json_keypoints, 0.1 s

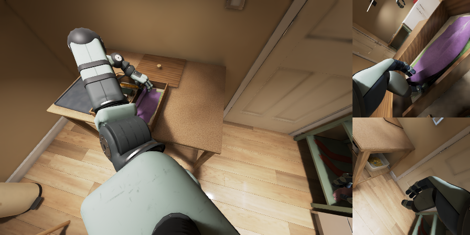R 439 -271 175, 0 0 -100, 72 70 1, 15, tips 13 26 104, 18 53 105, 3 54 105, -11 53 102. L 293 545 42, 8 -12 -99, -55 82 -14, 33, tips 12 -17 104, 20 -62 105, 5 -62 105, -8 -34 56. Base. Head 48 60. Camera 97 51 567, 33 38 -86, 75 -67 0
{"right": {"points": [438.9, -271.3, 295.5, 426.7, -282.9, 175.4, 451.7, -258.4, 175.5], "thumb": [12.6, 25.6, 104.4], "index": [17.7, 52.9, 105.5], "middle": [3.2, 53.5, 105.3], "ring": [-10.7, 53.4, 102.4]}, "left": {"points": [283.4, 559.2, 161.2, 278.7, 566.7, 38.6, 307.8, 523.2, 46.3], "thumb": [12.1, -16.6, 104.3], "index": [19.8, -61.9, 105.4], "middle": [5.0, -62.3, 105.0], "ring": [-8.3, -33.7, 55.9]}, "base": [0.0, 0.0, 0.000], "head": [0.842, 1.042]}

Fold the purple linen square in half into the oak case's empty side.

{"right": {"points": [438.8, -271.1, 295.5, 426.5, -282.9, 175.4, 451.8, -258.2, 175.6], "thumb": [12.7, 25.0, 104.3], "index": [17.7, 52.5, 104.9], "middle": [3.4, 54.3, 105.1], "ring": [-10.7, 53.6, 102.4]}, "left": {"points": [283.4, 559.3, 161.2, 281.1, 563.0, 39.3, 305.2, 527.0, 45.6], "thumb": [12.1, -21.3, 104.2], "index": [19.8, -57.5, 105.4], "middle": [5.0, -57.3, 105.0], "ring": [-8.3, -32.9, 55.4]}}
